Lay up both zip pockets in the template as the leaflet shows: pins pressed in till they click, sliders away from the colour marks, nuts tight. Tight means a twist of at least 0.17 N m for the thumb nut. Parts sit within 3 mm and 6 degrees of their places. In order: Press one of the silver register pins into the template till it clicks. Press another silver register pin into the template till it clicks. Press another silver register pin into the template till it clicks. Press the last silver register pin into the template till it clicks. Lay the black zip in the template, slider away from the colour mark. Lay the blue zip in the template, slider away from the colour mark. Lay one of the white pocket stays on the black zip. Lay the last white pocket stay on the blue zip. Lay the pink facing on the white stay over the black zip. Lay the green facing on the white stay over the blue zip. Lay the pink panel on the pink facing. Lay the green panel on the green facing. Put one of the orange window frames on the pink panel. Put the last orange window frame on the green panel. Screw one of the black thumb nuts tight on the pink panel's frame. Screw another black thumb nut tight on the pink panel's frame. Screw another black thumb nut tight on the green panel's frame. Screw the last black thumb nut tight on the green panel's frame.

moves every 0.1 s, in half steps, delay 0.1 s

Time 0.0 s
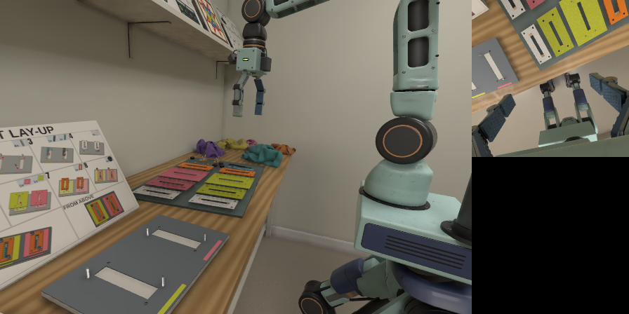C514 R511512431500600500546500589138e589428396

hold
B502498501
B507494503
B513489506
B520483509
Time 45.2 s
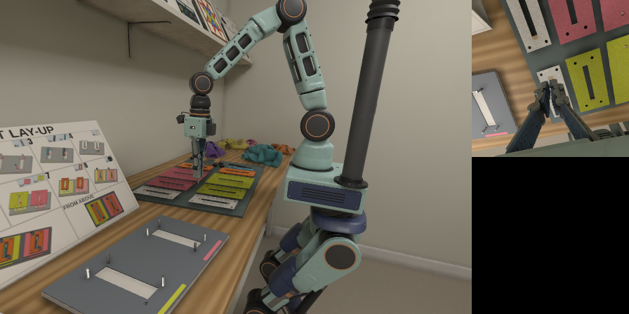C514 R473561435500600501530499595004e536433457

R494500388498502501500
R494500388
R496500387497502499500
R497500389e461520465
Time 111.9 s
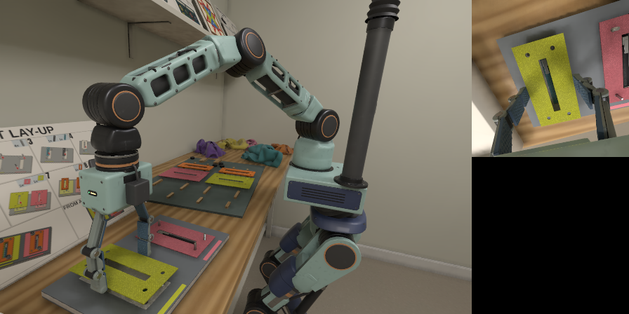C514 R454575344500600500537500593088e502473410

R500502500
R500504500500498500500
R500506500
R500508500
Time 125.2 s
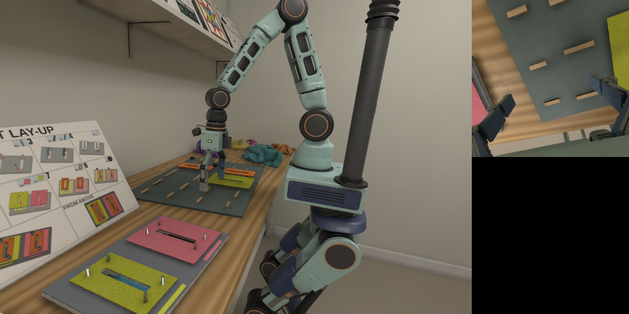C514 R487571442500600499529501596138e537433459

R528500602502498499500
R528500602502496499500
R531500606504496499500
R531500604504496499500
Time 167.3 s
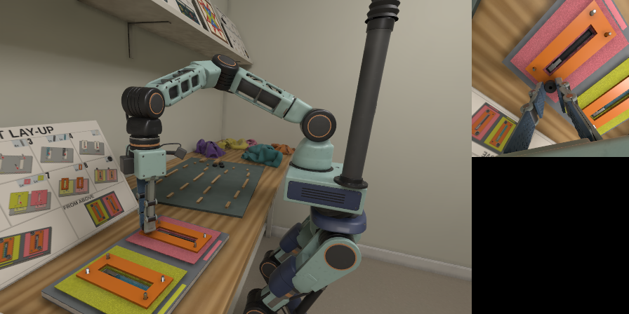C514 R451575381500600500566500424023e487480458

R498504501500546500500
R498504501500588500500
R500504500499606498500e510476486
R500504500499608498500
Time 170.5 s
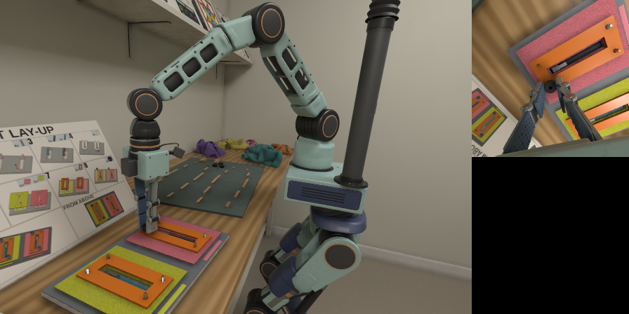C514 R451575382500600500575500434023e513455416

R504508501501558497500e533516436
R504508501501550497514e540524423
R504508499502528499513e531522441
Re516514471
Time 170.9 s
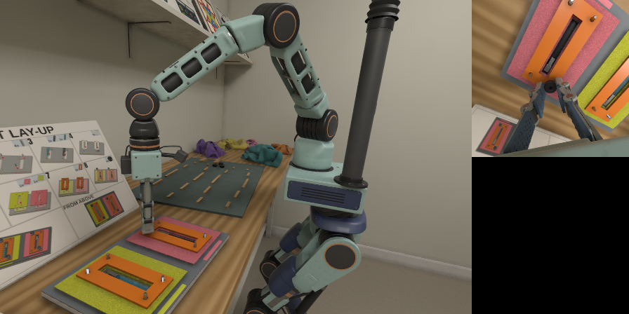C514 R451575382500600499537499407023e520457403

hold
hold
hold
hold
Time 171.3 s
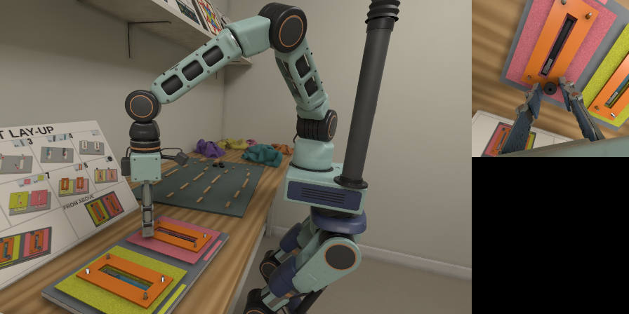C514 R451576381500600500534500406036e522459400

R500500500500452500500e503500495
R500500500500406500500
R500500500500394500500
R500500500500394500500
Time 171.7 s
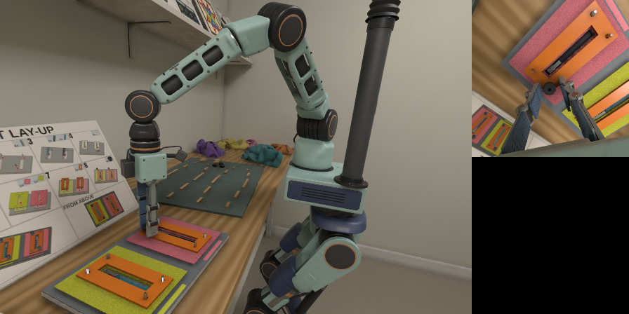C514 R451576381500600500572500431036e522459400

R500498500500392500500
R500498500500390500500
R498500501498392501500
R500500500498392501500
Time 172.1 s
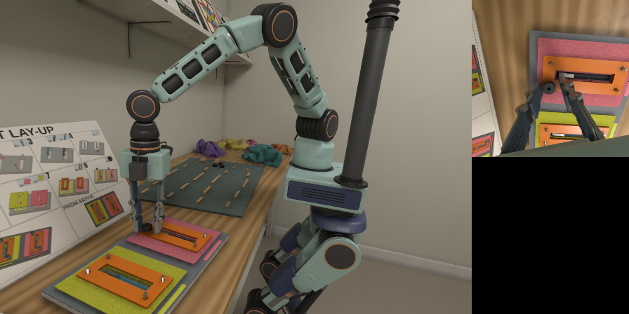C514 R451576381500600500600500506036e518457406

R500500500500392500500
R499500498500392500500
R499500498500392500500
R500498500500392500500
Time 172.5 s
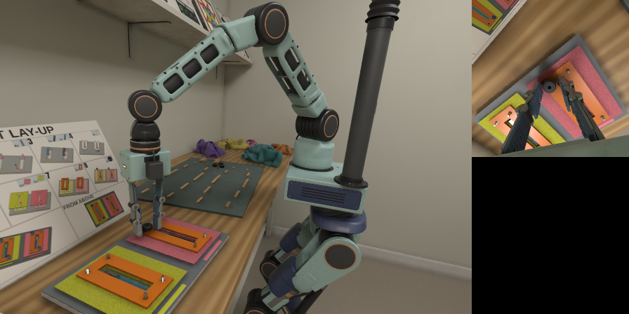C514 R451576381500600500562500578036e514455413

R501498502500392500500
R501500502500392500500
R500500500500394500500
R500500500500394500500
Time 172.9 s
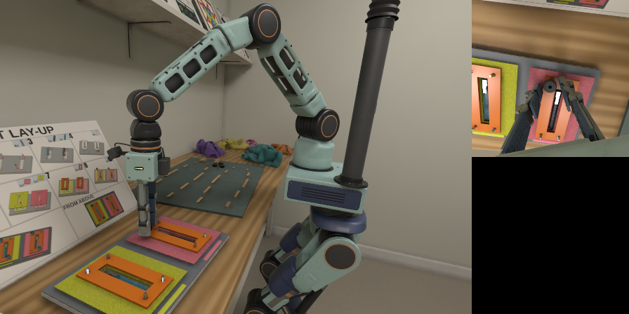C514 R451576381500600500484500599036e511455420

R500500500500392500500
R500500500500392500500
R500500500500394500500
R500500500500394500500
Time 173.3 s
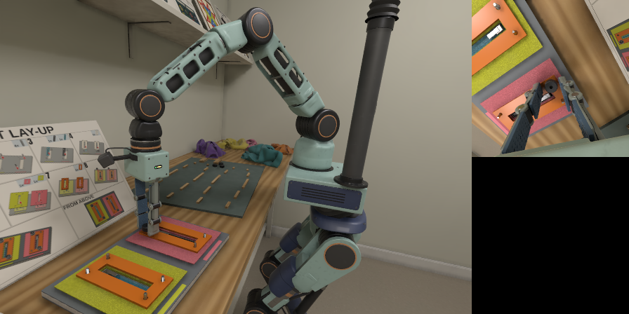C514 R451576381500600500416500555036e507456426

R500500500500392500500
R498500501500392500500
R498500501500392500500
R500500500498394501500
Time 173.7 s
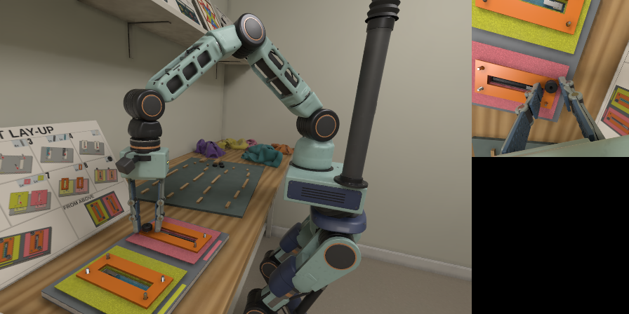C514 R451576382500600500403500475036e503458433

R500500500498394501500
R500500500501392502500
R500500500501392502500
R500500500500392500500
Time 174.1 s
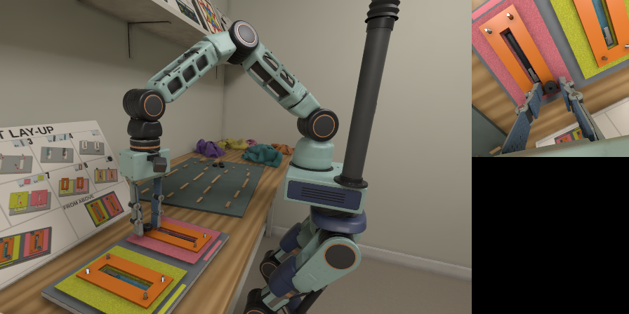C514 R451576381500600500453500412036e499461439

R498500501500394500500
R498500501501392502500
R500500500499392503500e482524534
R500500500500400500500
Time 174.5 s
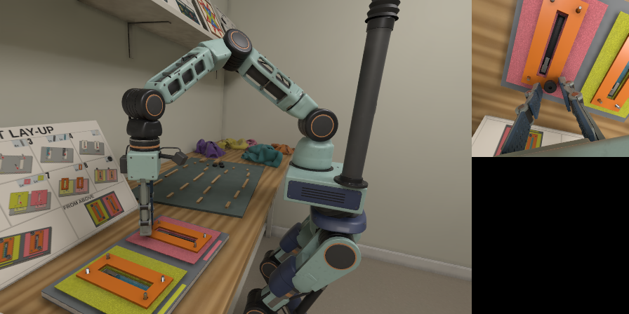C514 R451576381500600500533501406036e495465445

R498500501500438500500
R500500500500478500500
hold
R500500500500500500482
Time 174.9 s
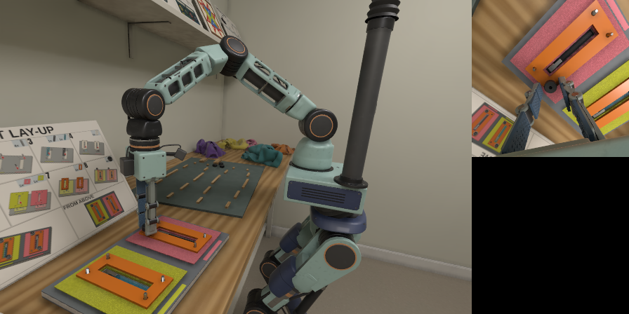C514 R451576382500600500566500425036e493468449

hold
hold
hold
R500500500
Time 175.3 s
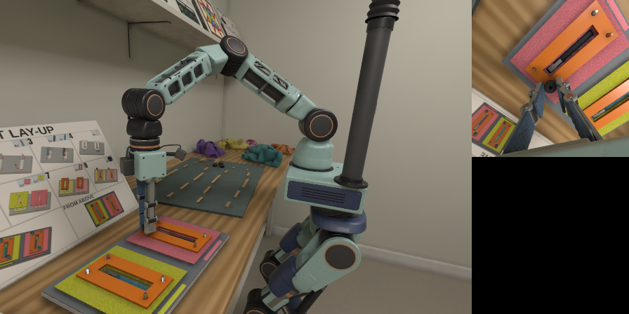C514 R451576381500600500566500425023e493468449

hold
R500500500500502500494
hold
hold
hold
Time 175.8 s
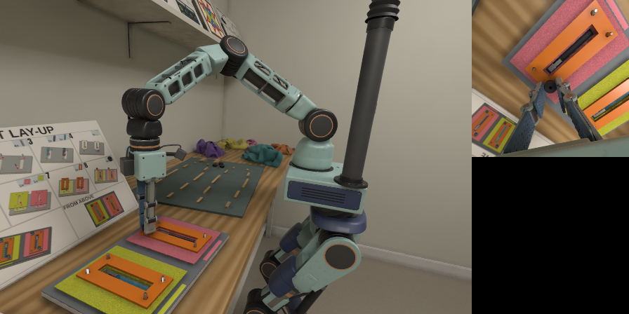C514 R451576381500600500566500424023e493468449

hold
R500500500500546500500
R500500500499592498500
R502500499499608498500
R502500499500608500500
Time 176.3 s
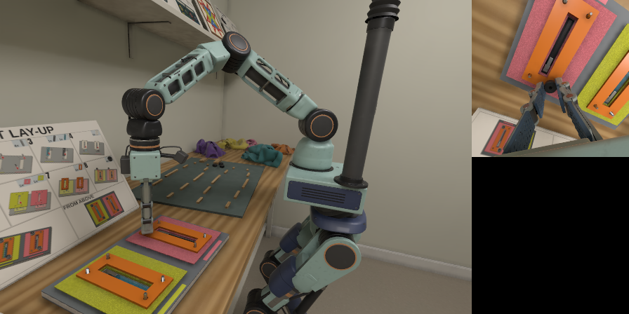C514 R451576381500600500526500404023e494466447

R502500499500608500500
R502502499499608498500
R502502499499608498500
R502502499499608498500
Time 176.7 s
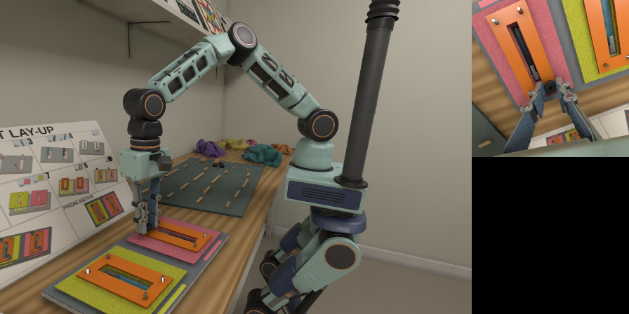C514 R451576381500600500447500415023e498461441

R502502499501608497500
R502502499501608497500
R502502499499608498500
R502502499499608498500
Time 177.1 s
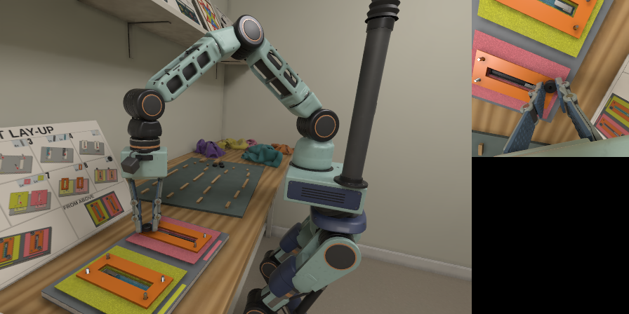C514 R451576381500600500401500483023e502458434

R502502499501608497500
R504504499501608497500
R504504499501608497500
R504504499501606497500
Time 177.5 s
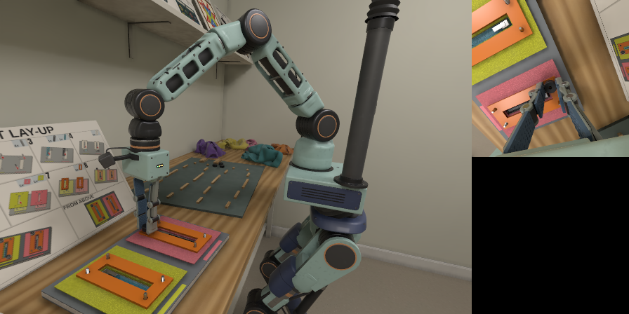C514 R451576382499600500421500561023e506456428

R504504499499608498500
R504504499499608498500
R504504499499608498500
R504504499499608498500
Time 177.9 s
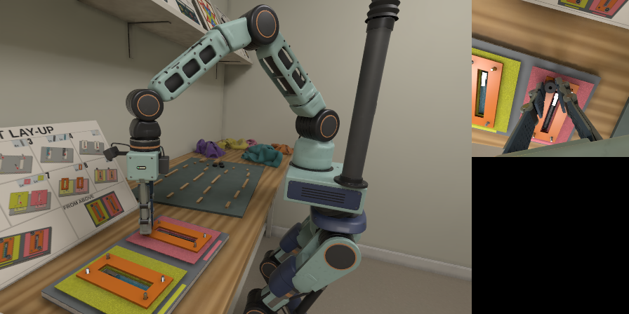C514 R451576382500600500492500600023e510455421

R504504499499608498500
R504504499501608497500
R504504499501608497500
R506506498500608500500
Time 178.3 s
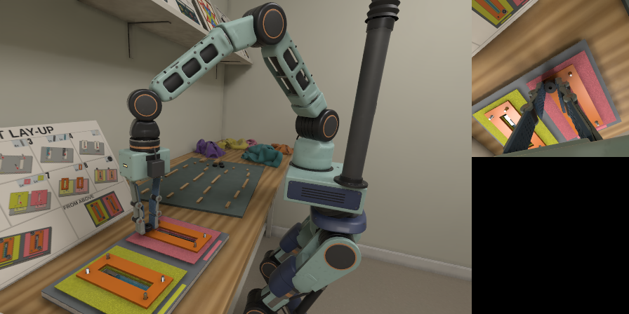C514 R451576382500600500568500573023e514455415

R506506498500608500500
R504506499499608498500
R504506499501608497500
R504506499501608497500
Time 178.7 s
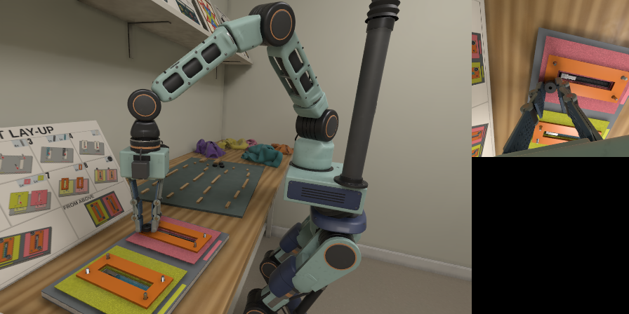C514 R451576382499600499600501498023e517456409

R506506500501608497500
R506506500499608498500
R506506500501606497500
R506508500501600497514e519522458
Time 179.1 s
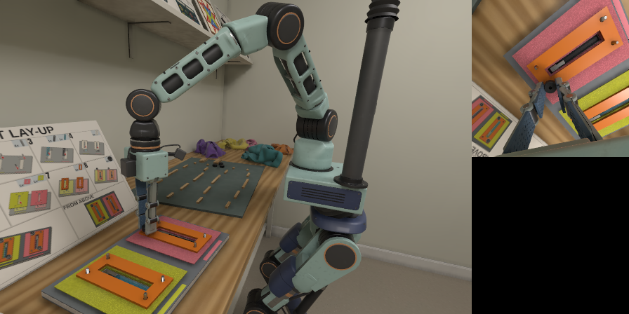C514 R451576381499600499566500425023e521458402

R506506500501562497513e517520463
hold
hold
R499502503
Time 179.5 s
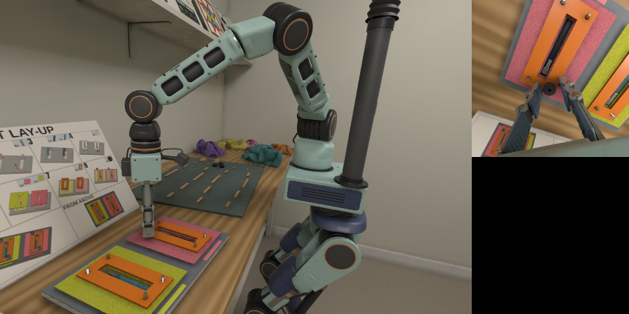C514 R451576381500600500534499406036e524461396

hold
hold
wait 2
R500500500500454500500
R500500500500408500500
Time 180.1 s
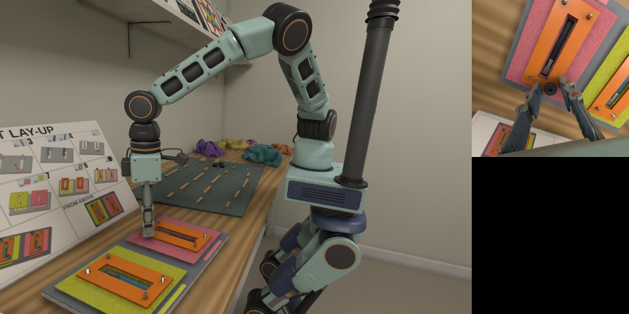C514 R451576381500600500539500408036e524461396

R498500501500392500500
R500500500500392500500
R500500500500392500500
R500500500498392501500
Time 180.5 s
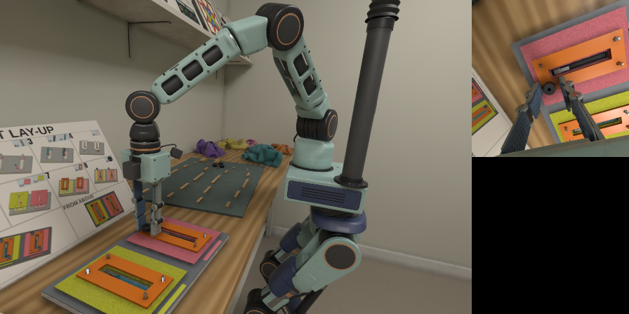C514 R451576381500600501594500465036e521458402

R499500498498392501500
R500500500500392500500
R500498500500392500500
R498498501500392500500
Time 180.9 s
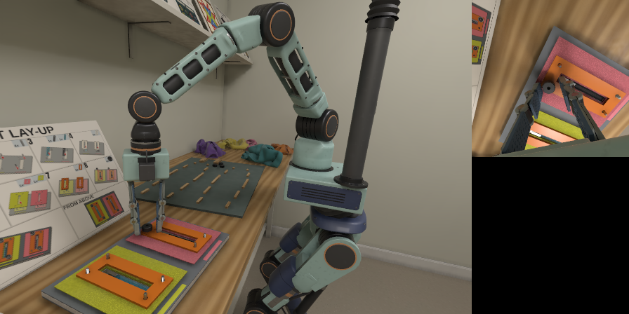C514 R451576381500600500589500546036e517456408

R500500500500390500500e487498523
R500500500500392500500
R500500500500394500500
R500500500500392500500
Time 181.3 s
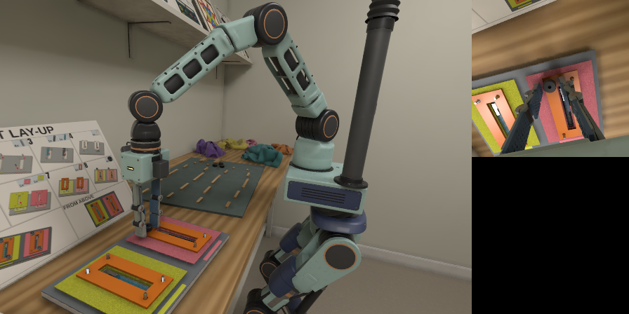C514 R451576381500600500526500597036e514455414

R500500500500392500500
R500498500500392500500
R500498500500392500500
R500500500500394500500
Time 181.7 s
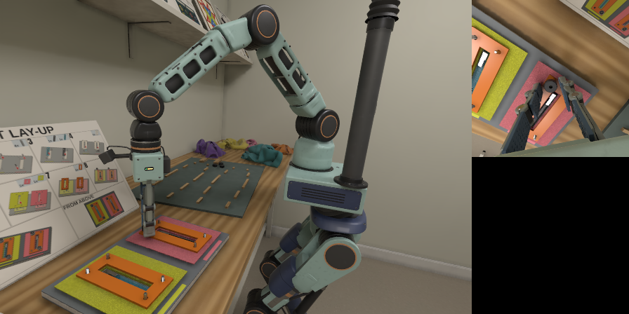C514 R451576381500600500446500584036e510455421

R500500500500394500500
R498500501500392500500
R498500501500390500500
R499500498500392500500
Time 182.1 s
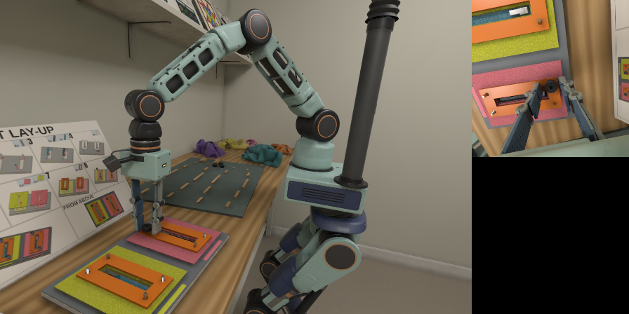C514 R451576382500600500401500517036e506456427

R500500500500392500500
R500500500498392501500
R500500500498392501500
R500500500501394502500
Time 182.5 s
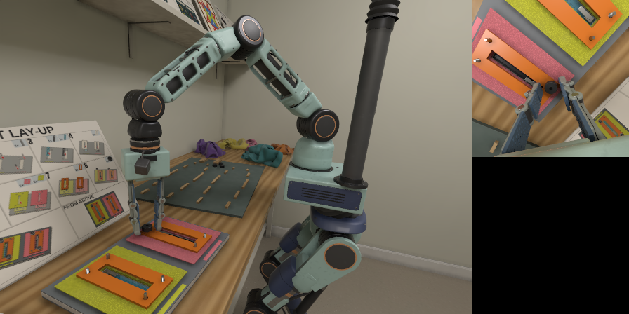C514 R451576381500600500421500439036e502459434

R500500500501392502500
R500500500500392500500
R498500501500392500500
R500500500498392501500
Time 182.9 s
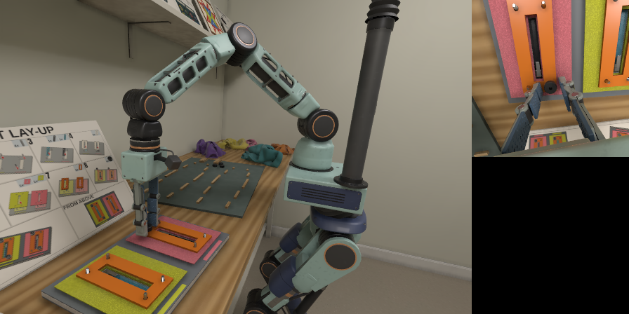C514 R451576381500600500492500400036e498462440

R500500500499392503500
R500500500501400502500
R500500500500438500500
hold
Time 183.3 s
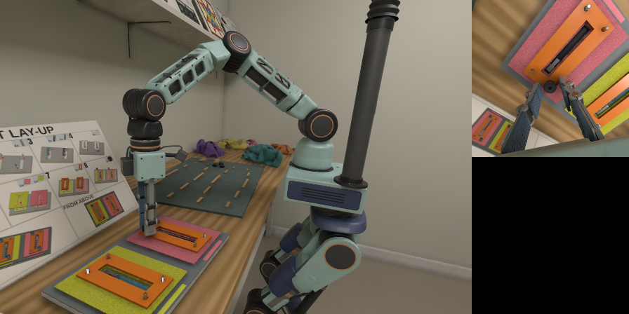C514 R451576381500600500563500422036e494466446

R500500500500498500500
R500500500500500500482
R500500500
hold
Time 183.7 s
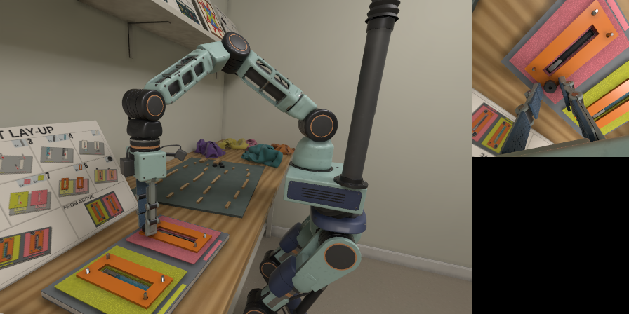C514 R451576381500600500566500425034e494467447

hold
hold
hold
R500500500500500500494
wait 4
R500500500500546500500
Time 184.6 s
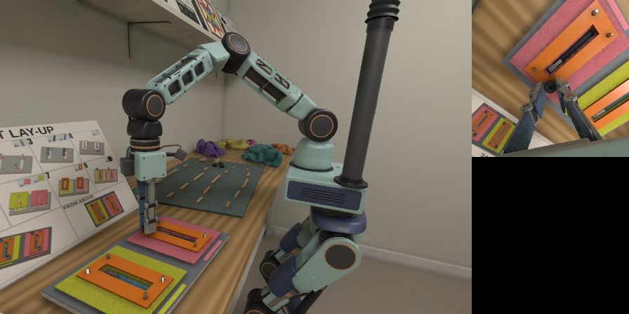C514 R451576382500600500566500425023e494467447

R502500499500594500500
R502502499499608498500
R502502499499608498500
R502502499501608497500
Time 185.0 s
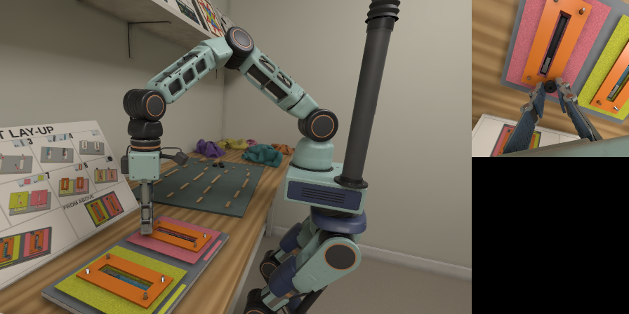C514 R451576382500600500517500401023e497463443

R502502499501608497500
R502502499499610498500
R502502499499608498500
R502502499501606497500
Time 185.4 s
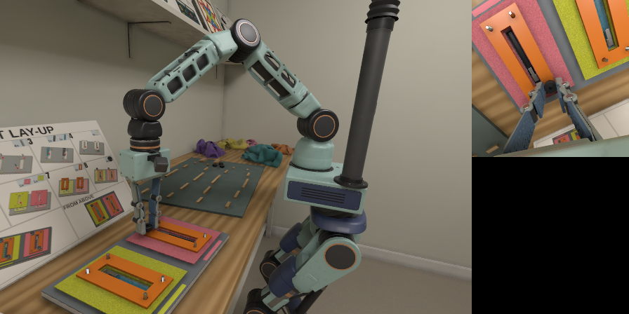C514 R451576381500600500437500422023e500459437

R502502499501606497500
R502502499501608497500
R502504499501608497500
R504504499501608497500
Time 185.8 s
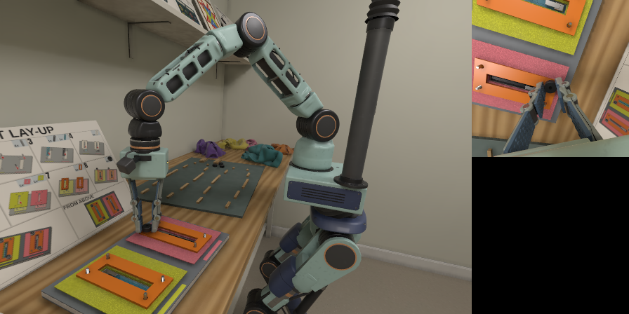C514 R451576381500600500400500493023e504457430

R504504499501608497500
R504504499499606498500
R504504501499608498500
R504504501499608498500
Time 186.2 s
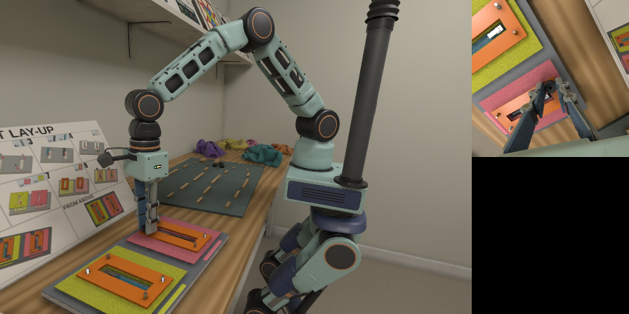C514 R451576381499600500428500569023e508456424

R504504499501608497500
R504504499501608497500
R504504499499608498500
R506504500499608498500
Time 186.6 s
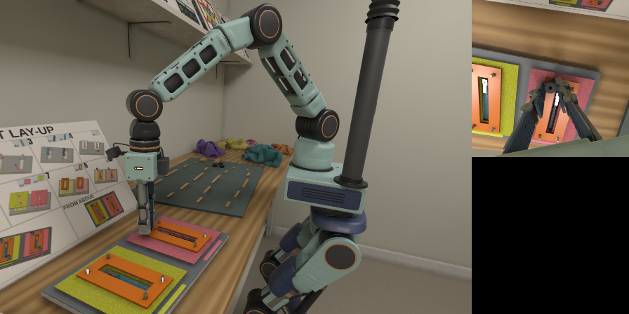C514 R451576382500600500503500600023e512455417

R506506498499608498500
R506506498501608497500
R506506498501608497500
R506506498499606498500
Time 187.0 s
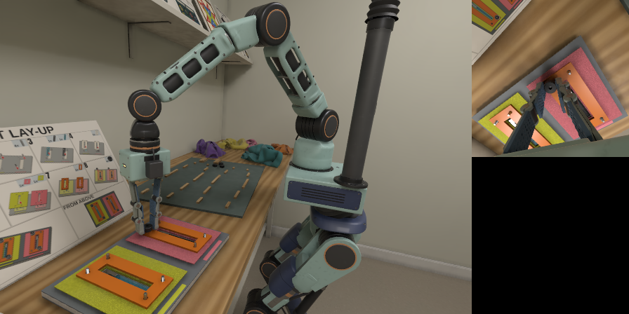C514 R451576382500600500576500565023e516456411

R506506498500608500500
R506506498502608499500
R506506498501608497500
R506506500499606498500
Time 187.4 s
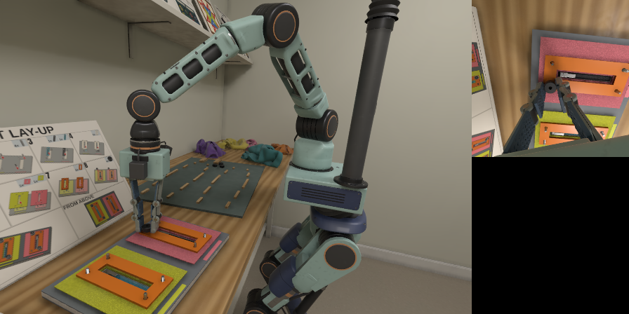C514 R451576382499600500599501488023e519457405

R506506500499606498500e519516462
R506506500501608497500
R506508500501600497515
R504506501501562497513
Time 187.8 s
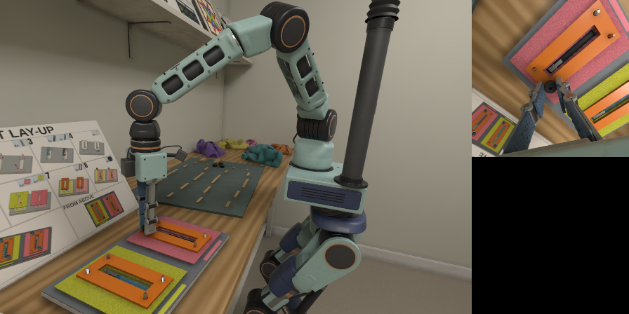C514 R451576381499600499558500419023e524460397

R504506499
hold
hold
hold
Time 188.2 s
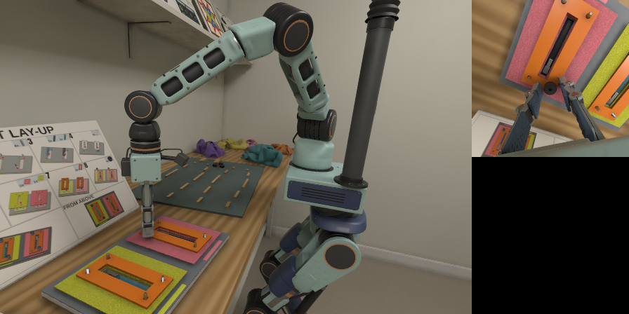C514 R451576381500600500534500406036e524461395

hold
R500502500500452500500
R500502500500406500500
R501502502500394500500
R500502500500392500500
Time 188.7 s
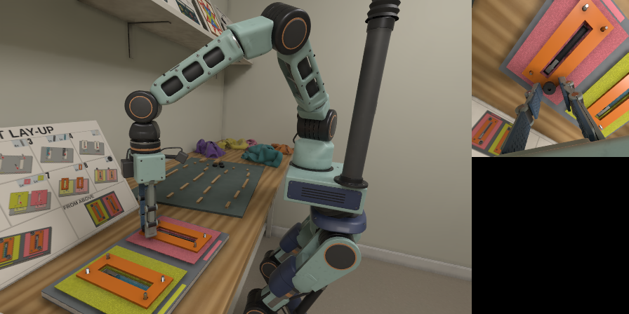C514 R451576381500600500564500423036e523460398

R501502502500390500500
R499502503500390500500
R498502501500392500500
R498502501500392500500
